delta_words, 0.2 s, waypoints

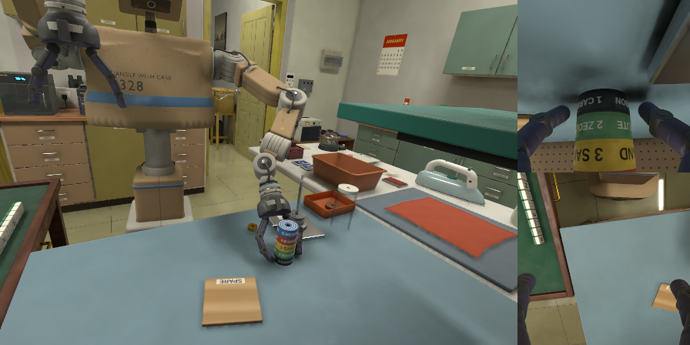R -351 72 527, 0 100 0, 95 0 33, 126, tips 0 -74 146, 0 74 147. L 97 407 529, 25 71 -66, 93 0 36, 66, tips 0 42 146, 0 -41 146. Base. Camera 425, 3 35 94, 100 -8 0

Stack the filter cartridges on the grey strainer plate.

R right 0 L right 0 close 23t500488500i500512500 B500500500
